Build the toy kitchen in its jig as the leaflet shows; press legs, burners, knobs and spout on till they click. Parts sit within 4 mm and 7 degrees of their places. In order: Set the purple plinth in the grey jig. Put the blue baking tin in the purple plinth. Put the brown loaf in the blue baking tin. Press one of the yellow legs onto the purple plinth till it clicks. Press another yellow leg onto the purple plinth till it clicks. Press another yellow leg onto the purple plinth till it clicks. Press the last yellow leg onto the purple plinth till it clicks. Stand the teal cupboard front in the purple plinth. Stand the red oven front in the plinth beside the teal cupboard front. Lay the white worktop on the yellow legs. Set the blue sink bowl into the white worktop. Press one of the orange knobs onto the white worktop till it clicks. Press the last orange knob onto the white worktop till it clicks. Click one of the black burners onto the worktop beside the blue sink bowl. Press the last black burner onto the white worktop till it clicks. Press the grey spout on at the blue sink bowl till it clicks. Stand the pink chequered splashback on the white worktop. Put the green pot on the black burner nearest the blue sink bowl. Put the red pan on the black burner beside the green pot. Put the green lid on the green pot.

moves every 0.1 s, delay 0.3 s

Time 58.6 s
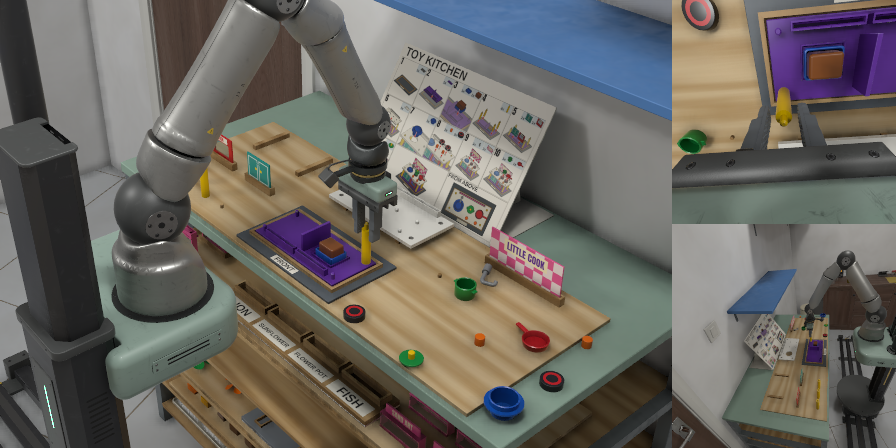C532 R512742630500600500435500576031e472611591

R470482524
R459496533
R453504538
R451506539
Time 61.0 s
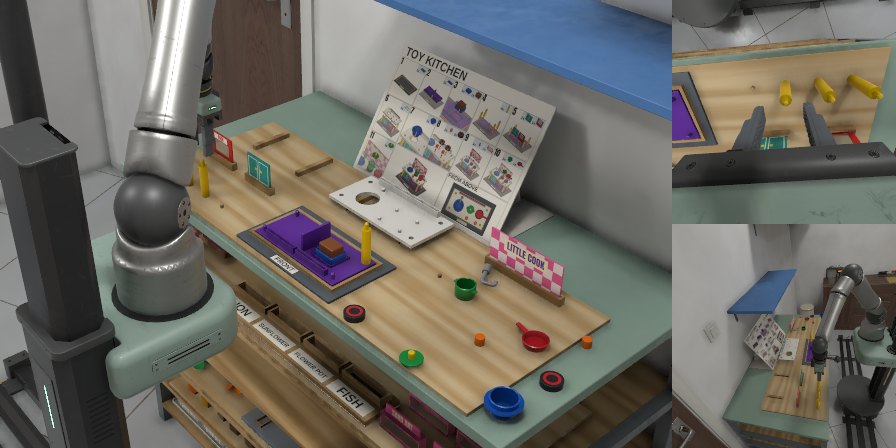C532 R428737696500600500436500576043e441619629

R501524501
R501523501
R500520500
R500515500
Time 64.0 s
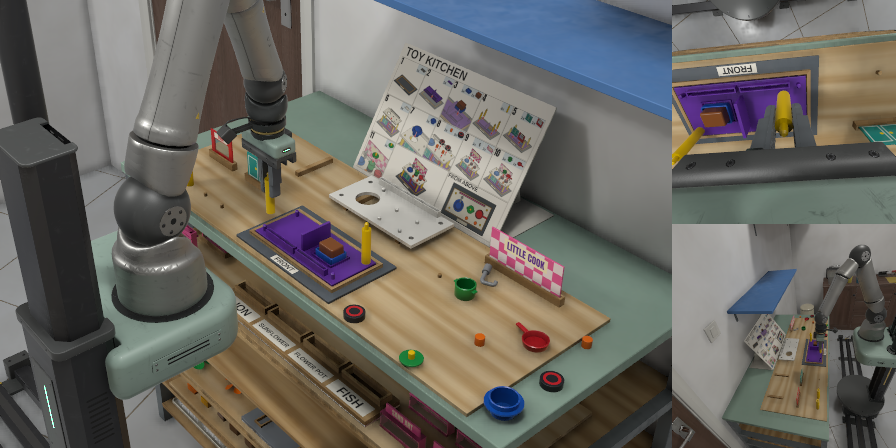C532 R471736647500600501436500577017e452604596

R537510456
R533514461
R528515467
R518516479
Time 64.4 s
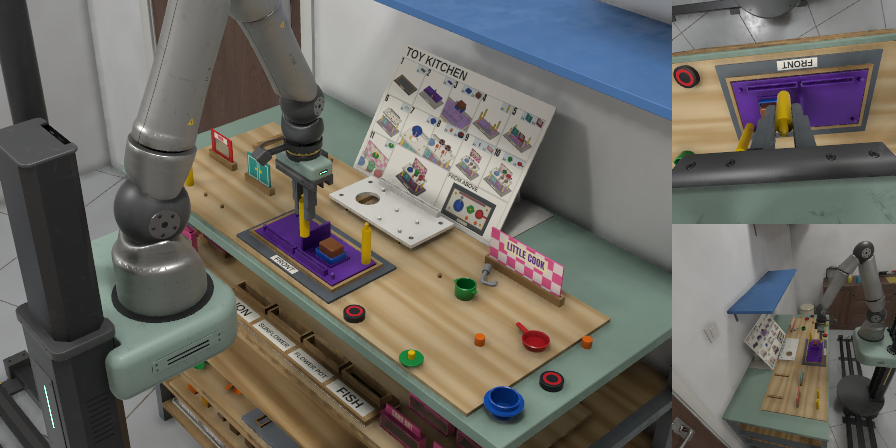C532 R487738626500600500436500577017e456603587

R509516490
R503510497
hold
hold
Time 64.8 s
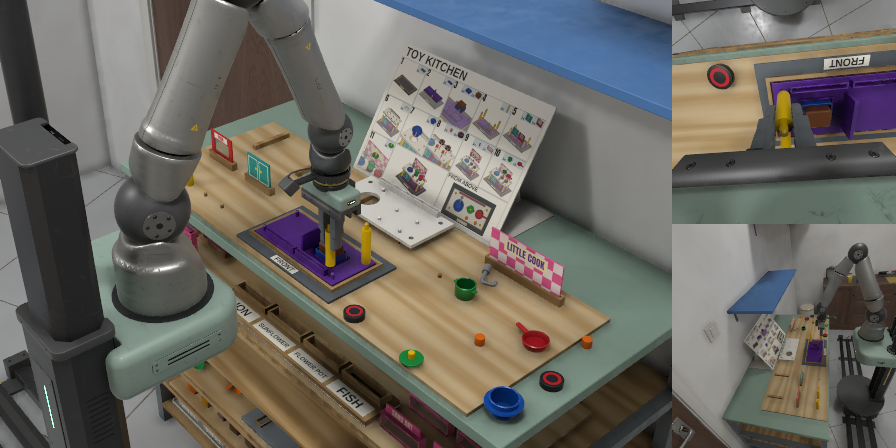C532 R496745616500600500436500577017e465606586

hold
R501504501
R502508502500499500500
R501510501
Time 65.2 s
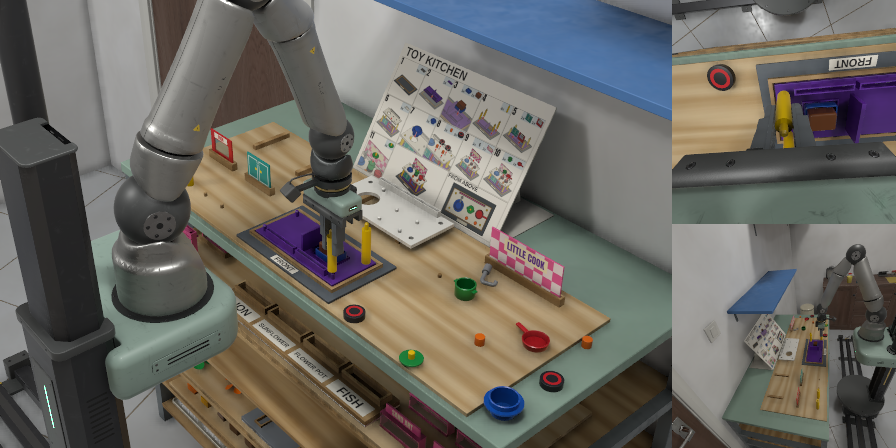C532 R496745616500600500436500577017e465607587

R500510500
R500511500
R500510500
R500506500
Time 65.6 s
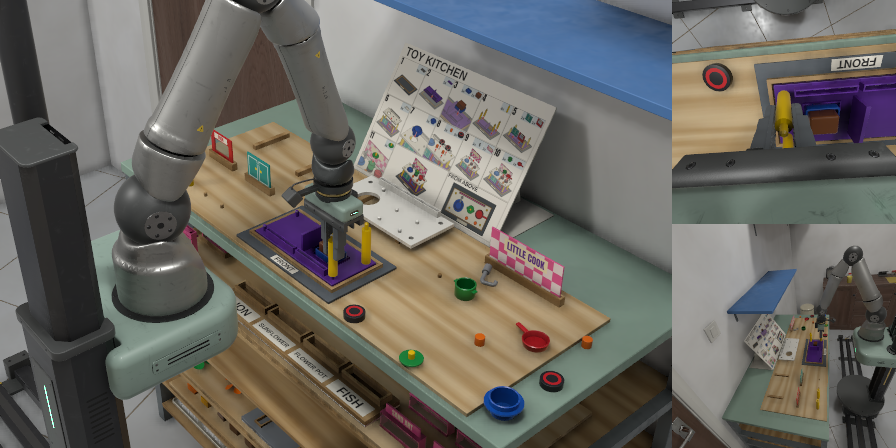C532 R497749617500600500436500576017e468608588

hold
hold
R500503500
R500501500500500501514
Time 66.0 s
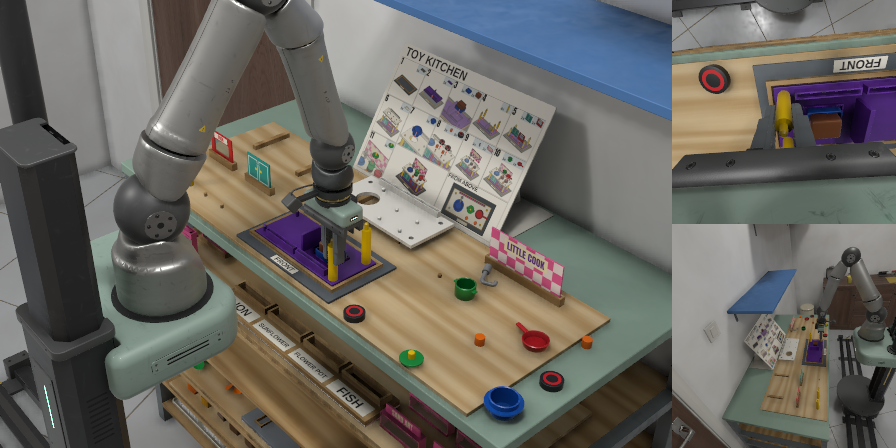C532 R497751617501600500435500576017e470610590

R500500500
hold
hold
R500498500
R500490500
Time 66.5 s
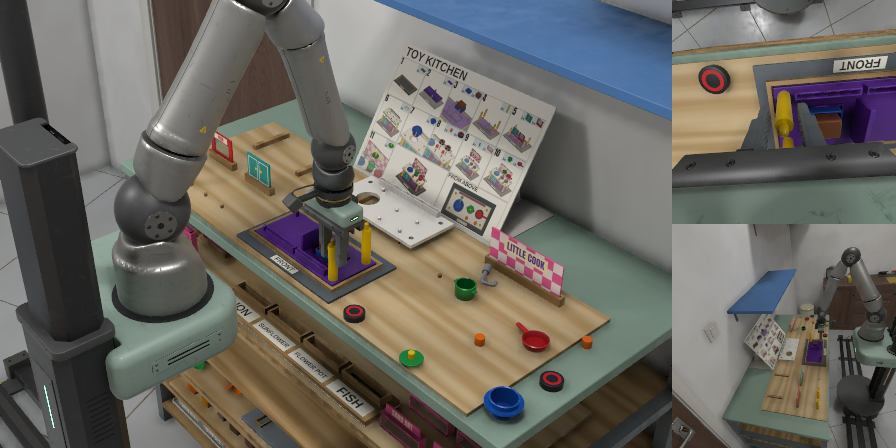C532 R497751617500600500435500576031e470610589

R500480500
R500468500
R499460501500500500513
R493460508
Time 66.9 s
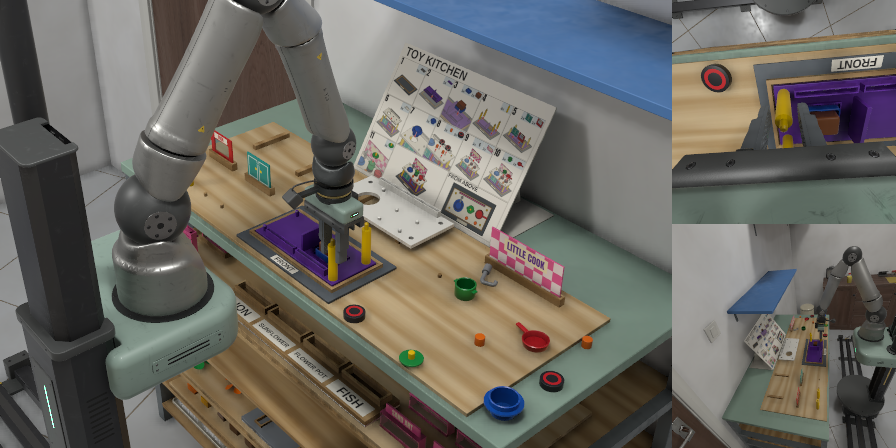C532 R497746617500600500435500576031e467607587

R486466517
R476481529
R467496539
R462503546
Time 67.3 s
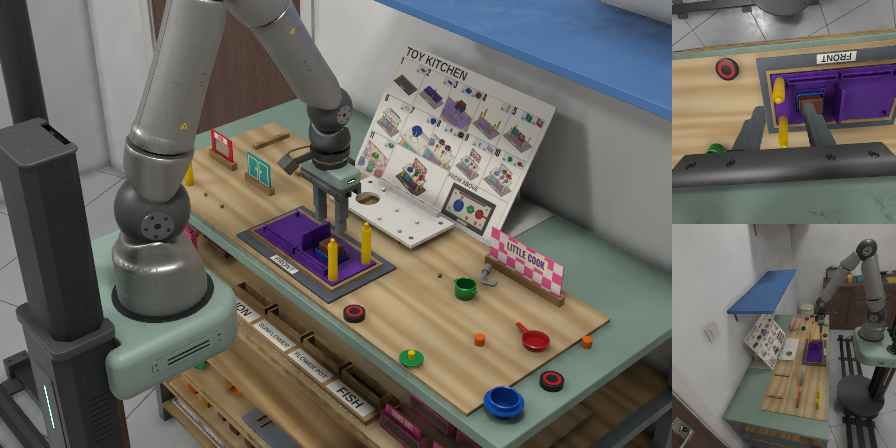C532 R493729620500600500436500576044e451601581

R459505548
R458506548
R458506548
R459506549
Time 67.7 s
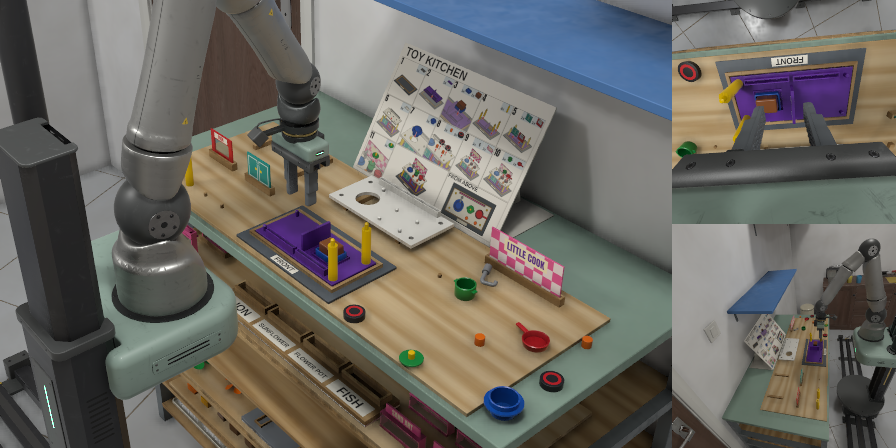C532 R477729640500600500436500576044e449602588

R459506549e505511532
R459505548
R459505548
R458506548
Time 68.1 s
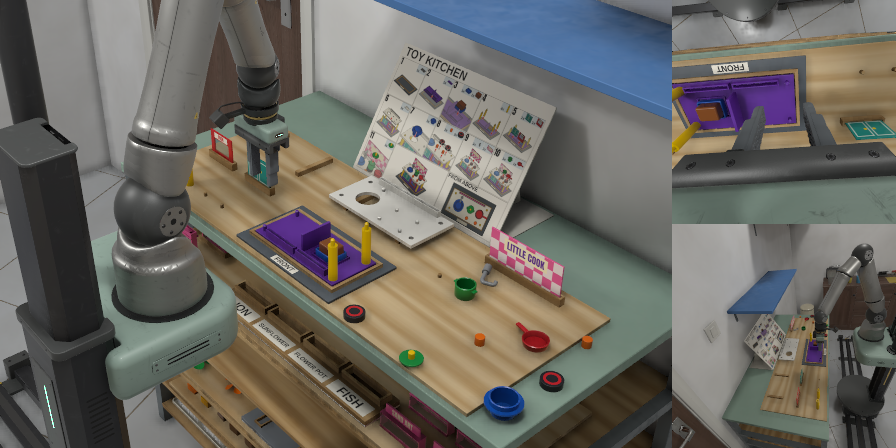C532 R458732661500600500435500576044e450606601

R459506548
R459505548
R459505548
R462505545
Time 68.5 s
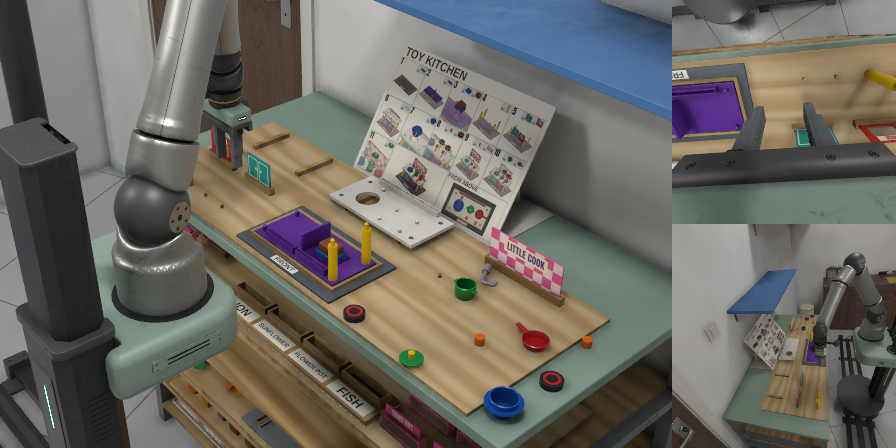C532 R440734683500600500436500576044e448613618

R466505541
R474504531e492519523
R482502520
R492501509
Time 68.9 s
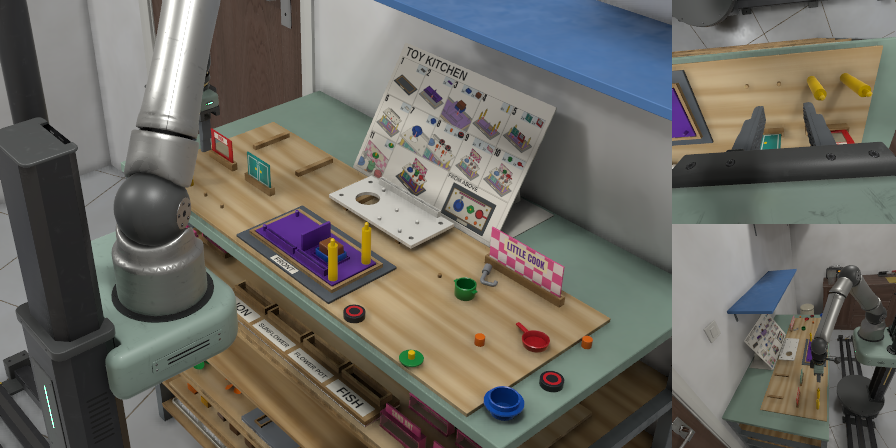C532 R422736703500600500436500576044e441623633

hold
hold
hold
R501506501500500500496
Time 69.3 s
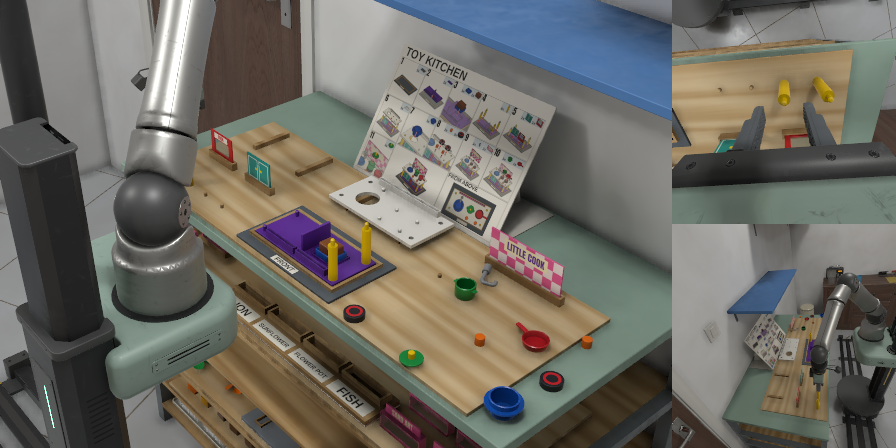C532 R417737708500600500435500576044e440626637

R501513501
R501520501
R501524500500501500500
R501525501
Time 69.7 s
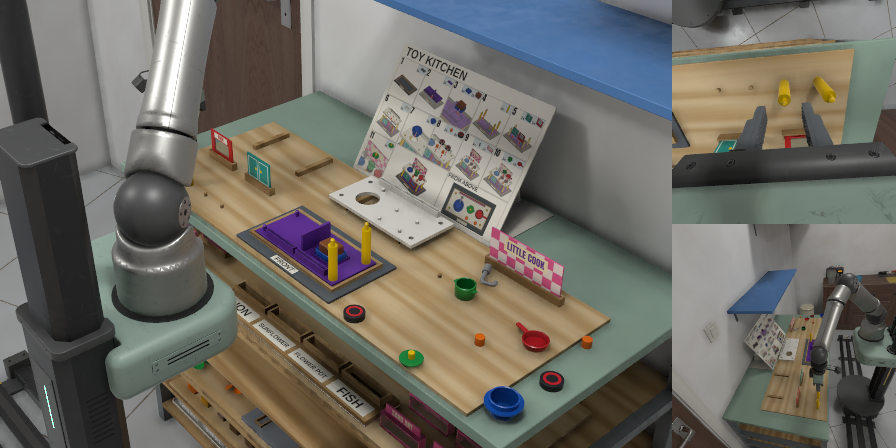C532 R418740708500600500436500576040e440628639

R500523500
R500519500
R500515500
R500508500
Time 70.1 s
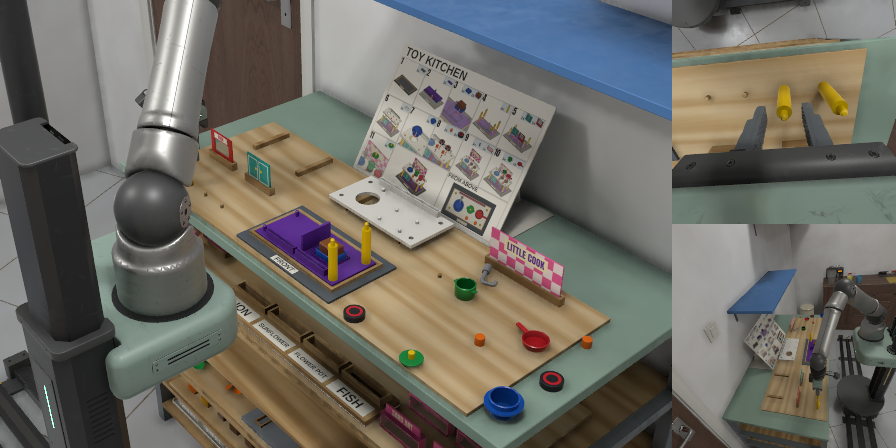C532 R418751708500600500436500577040e439633643

hold
R500500500
R500500500500500500460
hold
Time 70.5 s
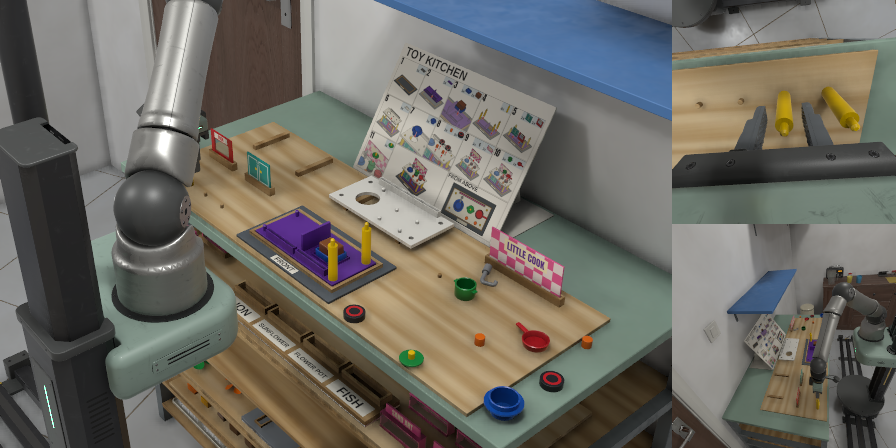C532 R418755708500600500436500577040e439635645

R500500500
hold
hold
hold
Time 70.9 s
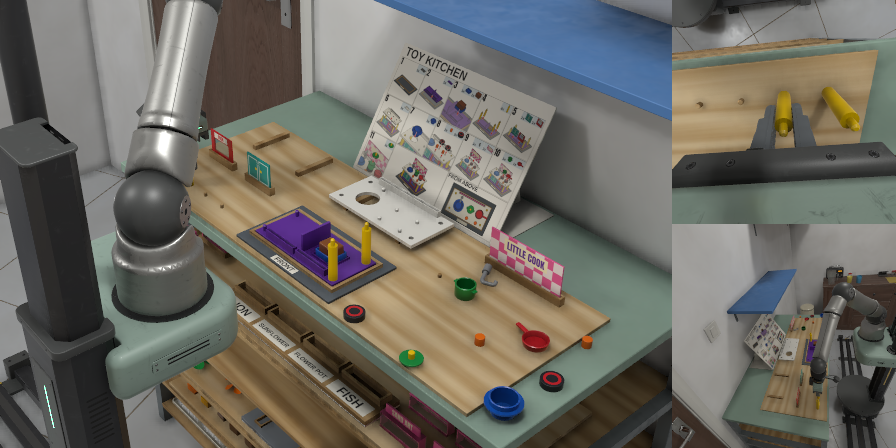C532 R418755708500600500436500577017e439635645

R500491500
R501480500
R504472497
R510470493
R526477484
R541488474
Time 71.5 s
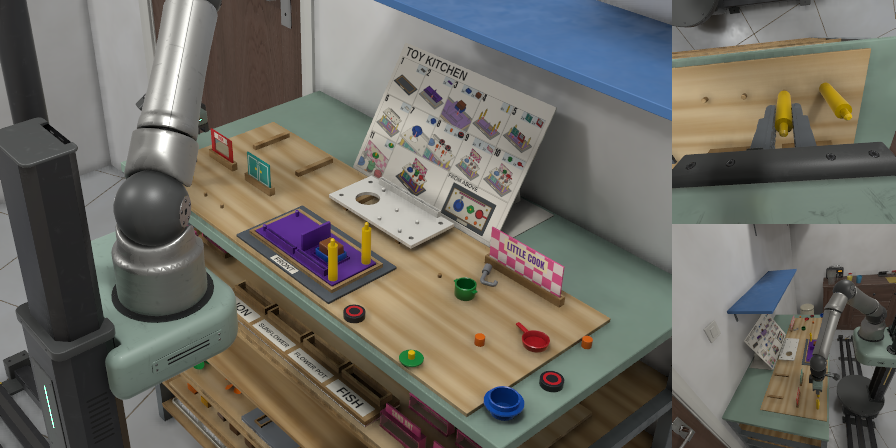C532 R419747708500600500436500577017e440631641

R549496469e526484475
R552499467
R553501466
R553501466
